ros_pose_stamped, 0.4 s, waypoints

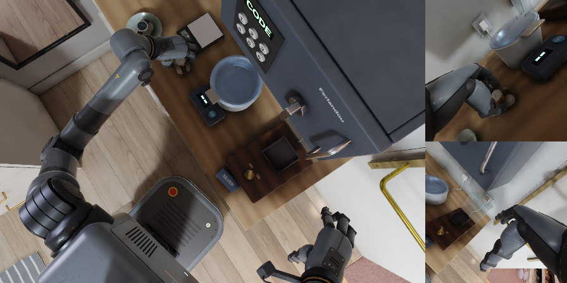R 386 -201 1208, 0 0 -100, 100 0 0, 96, tips 17 -13 122, 29 106 123, 6 107 125, -18 107 121. L 528 344 910, 7 -3 -100, -90 44 -7, 46, tips 17 -16 123, 26 -78 125, 6 -78 125, -15 -78 121. Camera 339 35 1906, 7 7 -100, 68 -73 0
right_pose: {position: {x: 0.3860, y: -0.2014, z: 1.2079}, orientation: {x: -0.708, y: -0.707, z: 0.000, w: 0.000}}
right_gripper: {position: 0.0960}
right_thumb: {thumb_x: 0.0168, thumb_y: -0.0127, thumb_z: 0.1219}
right_index: {index_x: 0.0291, index_y: 0.1060, index_z: 0.1235}
right_middle: {middle_x: 0.0056, middle_y: 0.1070, middle_z: 0.1246}
right_ring: {ring_x: -0.0180, ring_y: 0.1068, ring_z: 0.1211}
left_pose: {position: {x: 0.5280, y: 0.3435, z: 0.9098}, orientation: {x: -0.530, y: 0.847, z: -0.031, w: 0.020}}
left_gripper: {position: 0.0457}
left_thumb: {thumb_x: 0.0165, thumb_y: -0.0157, thumb_z: 0.1234}
left_index: {index_x: 0.0264, index_y: -0.0779, index_z: 0.1249}
left_middle: {middle_x: 0.0056, middle_y: -0.0779, middle_z: 0.1246}
left_ring: {ring_x: -0.0154, ring_y: -0.0781, ring_z: 0.1208}

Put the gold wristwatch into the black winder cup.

right_pose: {position: {x: 0.3862, y: -0.2016, z: 1.2078}, orientation: {x: -0.708, y: -0.707, z: 0.000, w: 0.000}}
left_pose: {position: {x: 0.5281, y: 0.3433, z: 0.9078}, orientation: {x: -0.530, y: 0.847, z: -0.031, w: 0.021}}
left_gripper: {position: 0.0279}
left_thumb: {thumb_x: 0.0166, thumb_y: -0.0264, thumb_z: 0.1234}
left_index: {index_x: 0.0253, index_y: -0.0667, index_z: 0.1249}
left_middle: {middle_x: 0.0056, middle_y: -0.0677, middle_z: 0.1246}
left_ring: {ring_x: -0.0144, ring_y: -0.0679, ring_z: 0.1208}
